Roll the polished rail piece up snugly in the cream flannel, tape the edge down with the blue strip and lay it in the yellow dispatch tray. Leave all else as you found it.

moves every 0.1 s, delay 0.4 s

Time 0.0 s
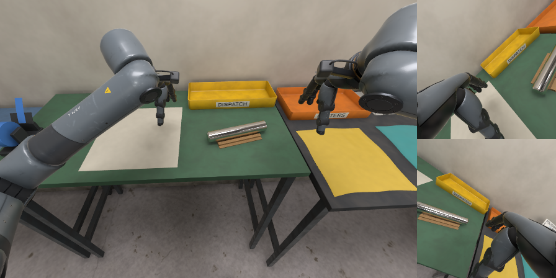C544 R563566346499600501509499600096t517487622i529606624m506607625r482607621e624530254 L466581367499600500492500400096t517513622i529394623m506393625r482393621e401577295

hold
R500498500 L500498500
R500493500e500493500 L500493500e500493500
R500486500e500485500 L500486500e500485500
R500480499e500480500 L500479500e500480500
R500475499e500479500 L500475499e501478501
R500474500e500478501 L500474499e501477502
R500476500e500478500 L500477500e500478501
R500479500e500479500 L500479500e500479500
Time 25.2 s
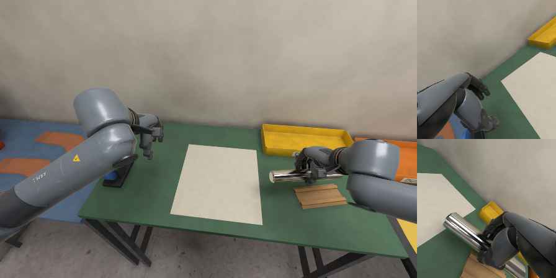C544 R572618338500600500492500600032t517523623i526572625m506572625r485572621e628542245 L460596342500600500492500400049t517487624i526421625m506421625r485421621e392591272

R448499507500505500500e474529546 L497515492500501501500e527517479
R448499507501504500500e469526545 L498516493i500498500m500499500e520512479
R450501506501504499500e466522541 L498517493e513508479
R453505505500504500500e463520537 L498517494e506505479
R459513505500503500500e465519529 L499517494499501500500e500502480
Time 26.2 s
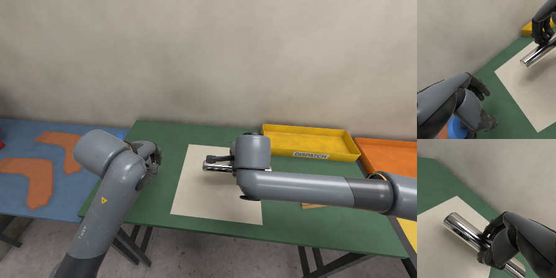C544 R519621344500600499509501600032t517523623i526572625m506572625r485572621e603572288 L457612333500600499491499400046t517484623i526422625m506422625r485422621e423621248

R497519500500500501500e496508498 L499514495500501500500
R500511500t502521495i499488498m500494499r500497500e499504498 L500511497
R501505499t501506499i500496500m500498500r500499500 L500506498
Rt500499500i500501500m500501500r500501500
Rt500499500i500501500r500501500
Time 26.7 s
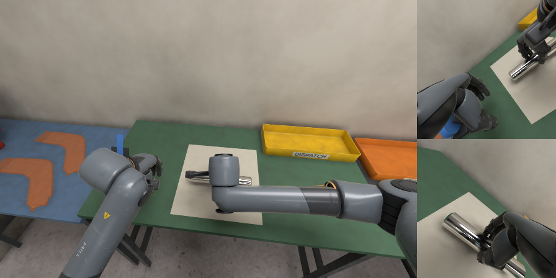C544 R507639346501600500511500599032t517523623i526572625m506572625r485572621e591582292 L456622330500600499490499400046t517484623i526422625m506422625r485422621e421620237

R500499500t500499500i500502500m500502500r500502500
Rt500498500i500502500m500503500r500503500
Rt500493500i501506500m500506500r499507500
Rt500491500i501507500m500507500r499507500
Rt500494500i500505500m500505500
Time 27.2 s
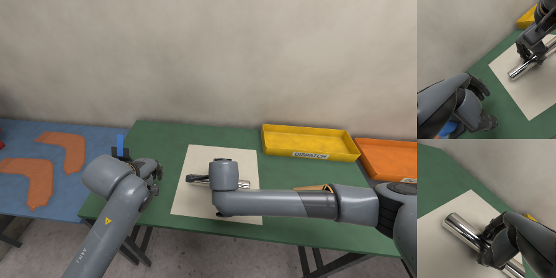C544 R507642346500600500511500599036t517521624i526573625m506573625r485572621e591583291 L456625329500600499489499401046t517484623i526422625m506422625r485422621e421620234

hold
hold
hold
hold
hold
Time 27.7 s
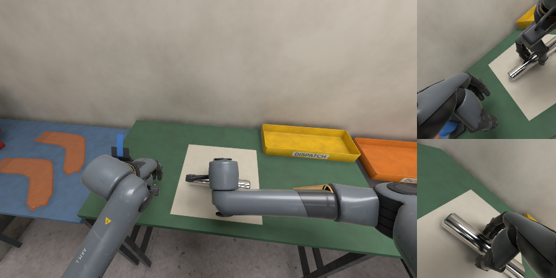C544 R507642346500600500511500599049t517514624i527580625m506580625r485579621e591583291 L456625329500600499489499401046t517484623i526422625m506422625r485422621e421620234

R500490500
R501480499t500501500m500499500 L501500500
R505476494 L507501499
R512477487i500499500r500499500 L514503498
R521486476t500501500 L526506496
R528495468499500500500r500498500e530492479 L536508495
R532500463t500505499i500498499m500498499e532491475 L540509495
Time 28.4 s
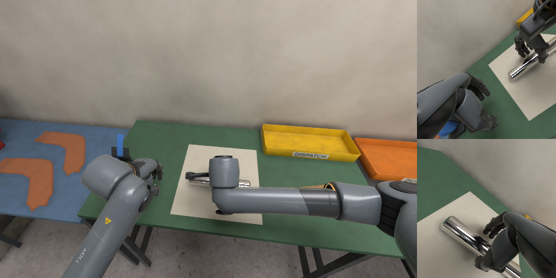C544 R507638345500600500511500599051t517513624i527580625m506581625r484581621e592582291 L456625329500600499489499401046t517484623i526422625m506422625r485422621e421620234

R531500464t500502500i500498500e531491472 L539510495
R527505468t500504500i500497500r500499500 L534512496
R521510474t500499500i500499500m500499500 L527516496
R513518484t500499500 L517522497
R506524493i500501500 L507526499
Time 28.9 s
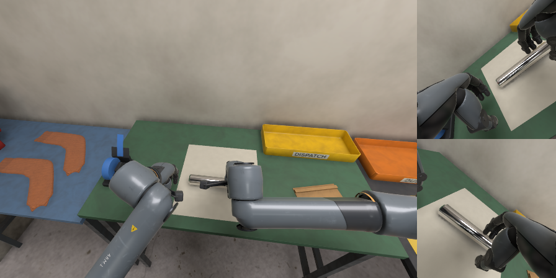C544 R519632332500600500511500599048t517515624i526579625m506580625r485579621e605577283 L471629327499600499489499401046t517484623i526422625m506422625r485422621e425622237

R501524498499500500500 L501524500
R499519500 L500520500
R499511500 L500511500
hold
hold
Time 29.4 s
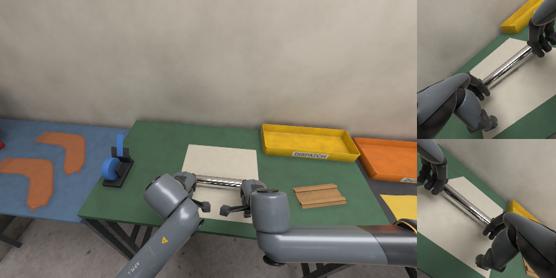C544 R529639321500600499511501599045t517516623i526577625m506578624r485578621e613578272 L483639326499600499489499401046t517484623i526422625m506422625r485422621e429623237

hold
R501501500 L500501500
R500503500 L500503500
R500504500 L500504500
R500504500 L500504500
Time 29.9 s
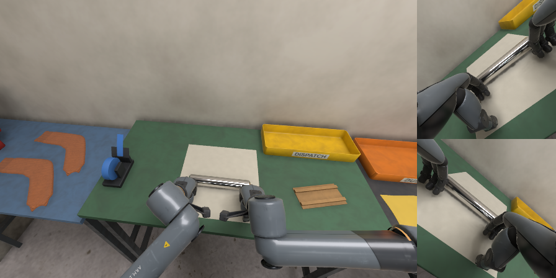C544 R529644321500600499511501599045t517516623i526578625m506578624r485578621e613580271 L483644326500600499489499401046t517484623i526422625m506422625r485422621e428622234

R500505500 L500505500
R500506499 L500505500
L500506500
Ri500501500
hold
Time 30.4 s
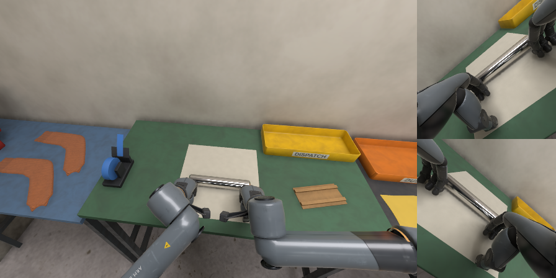C544 R529645321500600499511501599045t517516623i526577625m506578624r485578621e613581271 L483646326500600499489499401046t517484623i526422625m506422625r485422621e428622234

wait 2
R500505499499500500500m500501501
R500505499500500500500 L500505500
Lt500500501
Rt500504500i500496500m500495500r500495500 Lt500495500i500504500m500505500r500505500
hold
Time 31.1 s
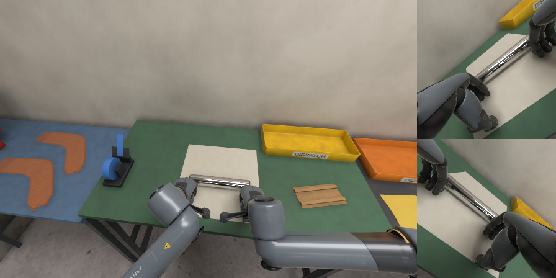C544 R529646322500600500511500599045t517516623i526578624m506578624r485578621e613581271 L483646327500600500490500401046t517485623i526422624m506422624r485422621e428622234

Ri500495500r500495500 Lt500495500i500505500r500505500
Rt500505500i500495500m500495500r500495500 Lt500495500i500504500m500505500r500505500
R501504500m500495500r500495500 Li500504500m500505500r500505500
Ri500495500r500495500 L499505500t500495500i500505500m500505500r500505500
R501505501t500505500i500495500m500495500r500495500 Lt500494500m500505500r500505500
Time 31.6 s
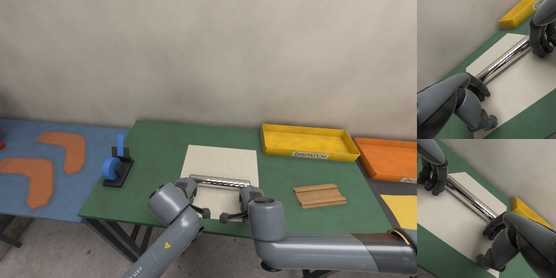C544 R529646321500600501511499599042t516517623i526576625m506575624r485574621e613581271 L483646326500600500489500401041t517483624i526424624m506425624r485426621e428622234

Rm500495500r500495500 Li500504500m500505500r500505500
R500505500499500499500t500505500i500495500m500495500r500495500 Lt500494500i500505500m500505500r500505500
Rt500505500i500495500m500495500r500495500 Lt500493500m500505500r500505500
R501505500t501506500i499494500m500495500r500495500 Lt500493499i500505500m500505500r500505500
Rt501506500i499494500m500495500r500494500 Lt500492499i500505500m500505500r500505500
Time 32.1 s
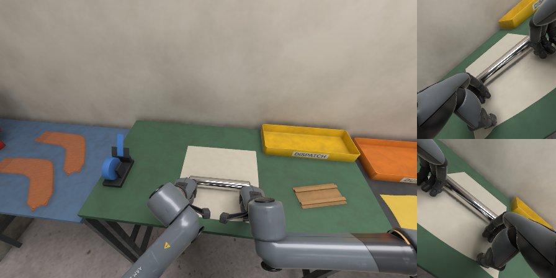C544 R529646321499600501511499599035t516519624i526572625m506569624r486568621e613581271 L483646326500600499489499401034t517481624i526429625m506431625r486432621e428622234

Rt500506500i499493500m500495500r501494500 Lt500491499i500505500m500506500r500505500
Rt500506500i499493500m500495500r501494500 Li500505500m500505500r500505500
Rt500506500i500497499m500495500r501494500 Lt500496500i500505500m500506500r500506500
Rt500506500m500495500r501494500 Lt500496500i500505500m500506500r501506500
Rt500506500m500495500r501494500 Lt500495500i499505500m500506500r501506500
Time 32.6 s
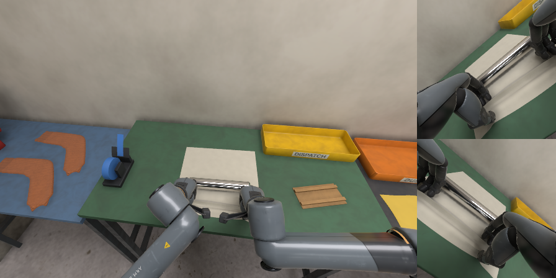C544 R529645322500600501511499599022t517525624i525566625m506561625r486559621e612581271 L483646326500600499489499401020t516473624i525435625m506438625r486441621e428622234

Rt500506500m500495500r500495499 L499506499t500495500i499506500m500506500r501506500
Rt500506500m500495500 Lt500495500i499506500m500506500
Rt500506500m500495500 Lt500495500i499506500m500506500
Rt500508499m500496500r500499500 Lt500495500i499506500
R502505502t500509499 Lt500494500i499507499
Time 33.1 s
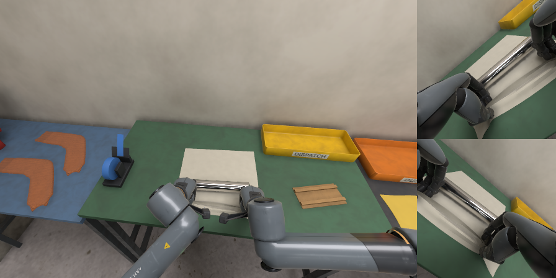C544 R529646321500600500511500599008t517534624i525563624m506553625r487550622e613581271 L483646327500600500489500401007t517467624i525441625m506446625r487449621e428622234

R502505502t500510499 Lt500493499m500501499
Rt500509499 Lm500503498
Rt501511496i500496499m500497498r500502500 Lt501486495i499509497m500505497
Rt502518493i499491498m500494497r500501500 L499506501t502479492i499513495m500508496
Rt503523490i499488497m500492496 Lt503477491i499514494
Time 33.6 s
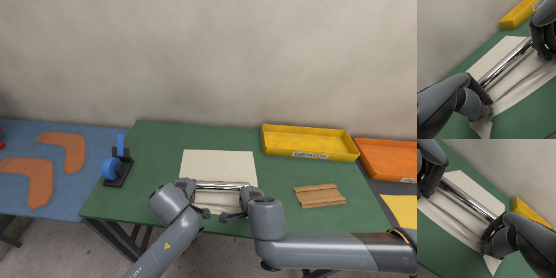C544 R529645321500600500511500599002t516537625i525563624m506548625r487548621e613581271 L483646327500600500489500401000t517463624i524448625m506451625r487453621e428622234

R501504501i499491497
hold
Rt502512494 L499505500
hold
hold
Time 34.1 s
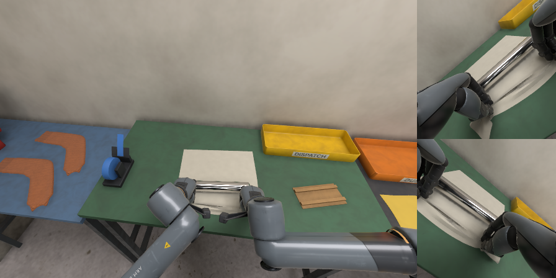C544 R529646321500600500511500599000t518549622i524558624m506547624r487548621e612581271 L483646326500600499489499401000t517462624i524449625m506451625r487453621e428622234

hold
R500499498t501512495 L499501499
R500495497 L499497497
R500489496 L499491495
R499486494 L499486494
R499486494 L499486494
R499490496 L499489496
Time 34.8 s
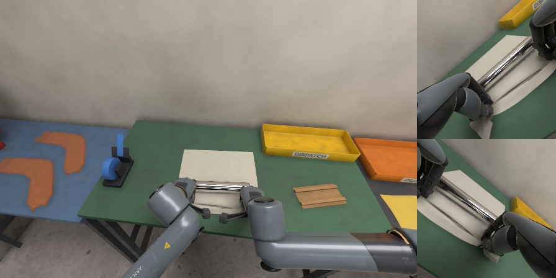C544 R529646321500600500511500599000t518551621i525559624m506545624r487548621e613581271 L483646326500600499489499401000t517462624i524449625m506451625r487453621e428622234

R500495498 L499495498
Rt501510495m500500498r500503500
L500500500
hold
Rt500503498i500495498m500501499
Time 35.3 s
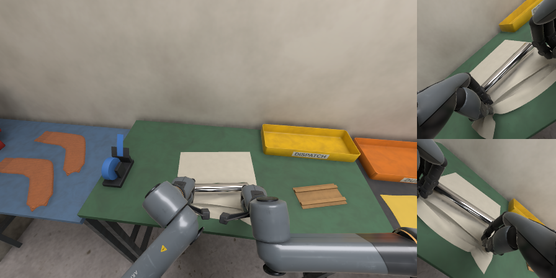C544 R529639318500600500511500599000t518551621i525560624m506545624r487548621e614580270 L483640323500600499489499401000t517462624i524449625m506451625r487453621e429622233

R499500500t499494501i500500501m500503501
Rt499493501
Rt498491502i500501500m500505502r500502500 L500501500
R500501501t498482503i501507500m500512503r499509501 L500503499
R500502503t498470503i501513500m500522503r498520501 L500505499
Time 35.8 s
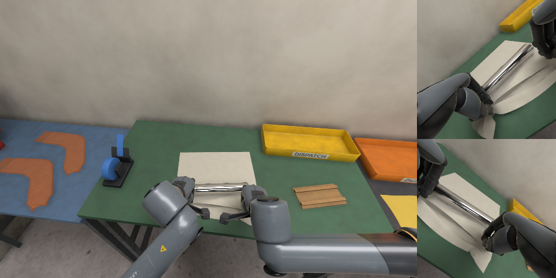C544 R529639318500600500511500599000t518552620i525561624m506547623r487551621e614579270 L483639323500600499489499401000t517462624i524449625m506451625r487453621e429622233

R500502504t498467502i502516500m500525502r498523501 L500507500
R500502505t499478500i501511500m500516500r499516499 L500508500
R500502505t500490500m500512500r499509499 L499509500
R500502504r500504499 L499508500
R500503504m500504500 L500507500
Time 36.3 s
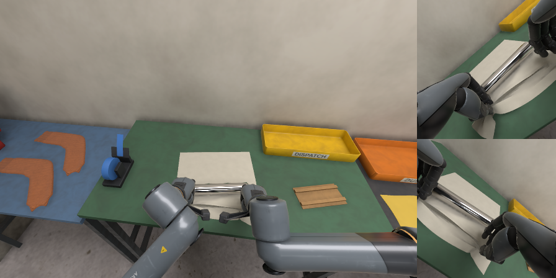C544 R529640319500600500511500599020t517530623i526570625m506562625r486564622e614580270 L483641323500600499489499401000t517462624i524449625m506451625r487453621e428622233

R500503503 L500505500
R500503502t500501500m500500499
R500504501
R500505500
R500504500
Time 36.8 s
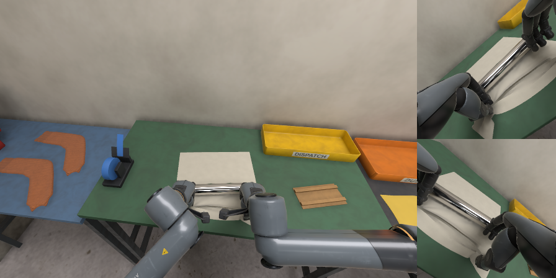C544 R529641321500600500511500599047t517515624i526578625m506578625r485578621e613580271 L483645323500600499489499401000t517462624i524449625m506451625r487453621e428622231

R500503500
R500503500
R500504500e500499501
R500505500e500499501
R500505500e500501500
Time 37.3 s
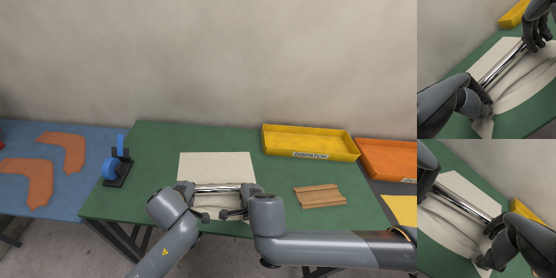C544 R529643322500600500511500599046t517515623i526578625m506578624r485578621e613581271 L483645323500600499489499401000t517462624i524449625m506451625r487453621e428622231

R500505499e500502499
hold
Ri500499500
hold
hold
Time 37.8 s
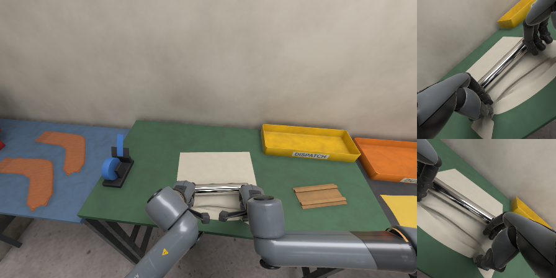C544 R529645322500600500511500599046t517515623i526578625m506578624r485578621e612581271 L483645323500600499489499401000t517462624i524449625m506451625r487453621e428622231

R500501500
R500503500
R500504500
hold
R500505500i500500499 L500500500
Rm500501500
R500505499
hold
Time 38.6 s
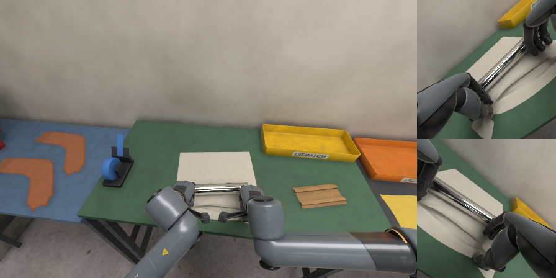C544 R529646322500600501511499599046t517515623i526578625m506578624r485578621e612581271 L483645323500600499489499401000t517462624i524449625m506451625r487453621e428622231

Ri500500501m500501501
Rt501500501
hold
Rt501505500i500496500m500496500r500495500
Ri500495500m500495500
R500505500t501505500
R500504500t501505500i500495500m500495500r500495500
Rt500505500i500495500m500495500r500495500
Rt500505500i499494500m500495500
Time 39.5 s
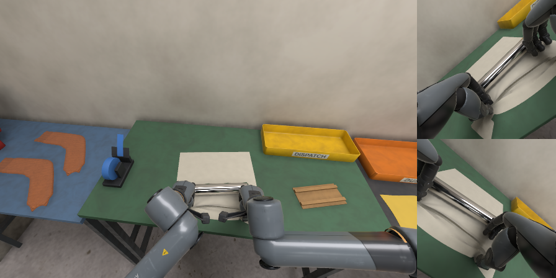C544 R529646322500600500511500599045t516516624i526578625m506578625r485578621e612582271 L483645323500600499489499401000t517462624i524449625m506451625r487453621e428622231

R501505499t500506500m500495500r500495500
Rt501506500i499494500m500495500r500495500
Rt501507499i499493499m500495500
R501505500t501508499i499493499m500495500r500495500
Ri499493499m500495500r500495500
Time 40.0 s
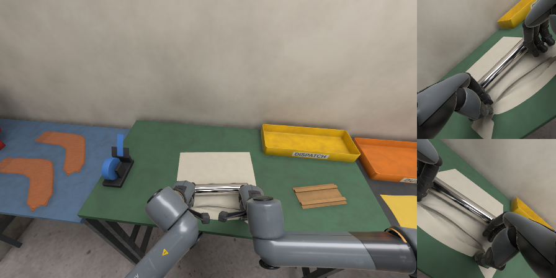C544 R528646322500600500511500599036t516519624i526573625m506570625r485569621e612582271 L483645323500600499489499401000t517462624i524449625m506451625r487453621e428622231

Rm500495500
Rt500505500i500495500m500495500r500495500
Rt500506500i500495500m500495500r500495500
Rt500506500m500495500r500495500
Rt500507500i499494500m500495500r500495500
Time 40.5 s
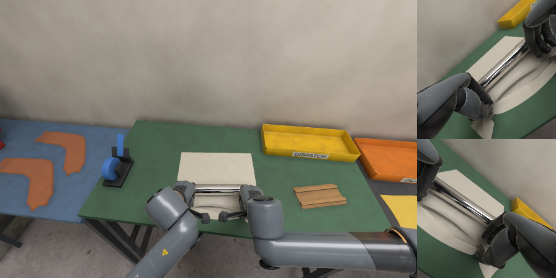C544 R528646322500600500511500599025t517524624i525567625m506563625r486563621e612582271 L483645323500600499489499401000t517462624i524449625m506451625r487453621e428622231

Rt500507500i499494500m500495500r500495500
Rt501508500i499493500m500495500r500495500
Rt501508499i499492499m500495500r500495500
Rt501507500i499491499m500495500r500495500
Rt500507500i499491499
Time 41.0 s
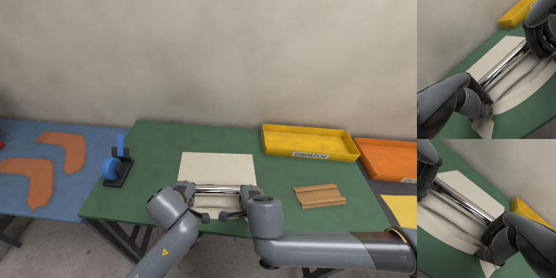C544 R528646322500600500511500599014t516528624i525562625m506555625r487555621e612582271 L483645323500600499489499401000t517462624i524449625m506451625r487453621e428622231

Ri499491498
Rt500505498i500494498
Rt501514495i499490497m500495497
Rt502521492i499487495m500492496
Rt502524491i499485495m500492496
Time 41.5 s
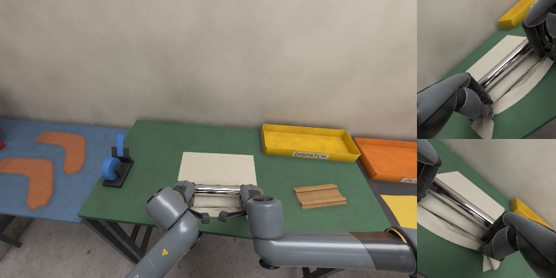C544 R528645322500600501511499599000t517537624i524556626m506549625r487548621e612582271 L483645323500600499489499401000t517462624i524449625m506451625r487453621e428622231

hold
hold
hold
hold
hold
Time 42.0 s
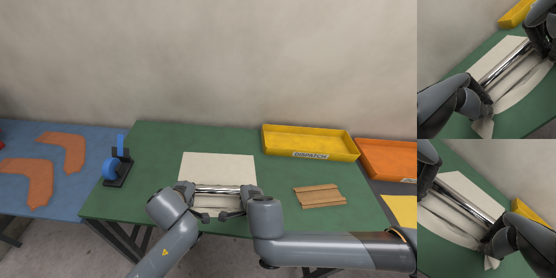C544 R528645322500600501511499599000t517538624i524552625m506549625r487547621e612582271 L483645323500600499489499401000t517462624i524449625m506451625r487453621e428622231

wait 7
R501501496 L500498500
R501497494 L500495499
R500492493 L500491498
R499487493 L500490497
R499488493 L500491497
R499491495 L499493497
R499495497
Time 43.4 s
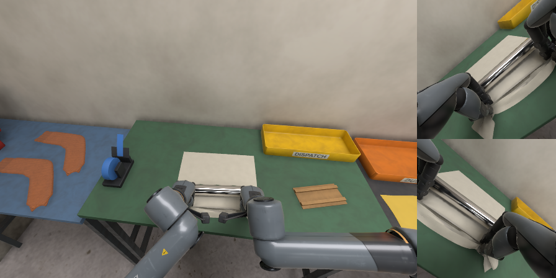C544 R529645321500600500511500599000t517537625i524551625m506549625r487547621e612581270 L483644323500600499489499401000t517462624i524449625m506451625r487453621e428622231

R500498499 L500499500
hold
hold
L500500499
hold
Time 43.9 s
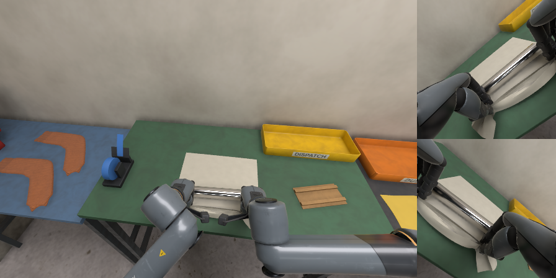C544 R528640318500600500511500599000t517537625i524551625m506549625r487547621e613580270 L483640321500600499489499401000t517462624i524449625m506451625r487453621e428622231

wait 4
L500500500
hold
hold
R501495505 L501495505
R501491510 L501490511
R502488515 L502487516
R502487519 L502486520
R502488522e499489510 L502489523
